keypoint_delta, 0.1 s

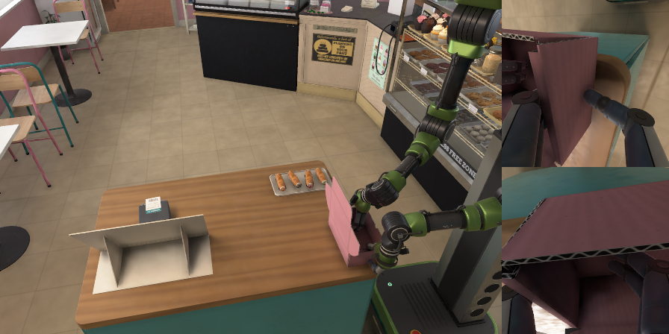R 339 1099 1026, -35 94 -4, 12 0 -99, 55, tips 0 -37 146, 12 35 146, -12 35 146. L 376 1094 837, -17 85 50, 7 52 -85, 4, tips 0 6 140, 12 -16 146, -12 -15 146. Base. Camera 1123, -3 62 79, 100 4 0

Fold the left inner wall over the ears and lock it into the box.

R502512503503497496499502526t500500500i500482498m500500500 L499501500501501497500496505t500503500i500497500m500498500 B500500500
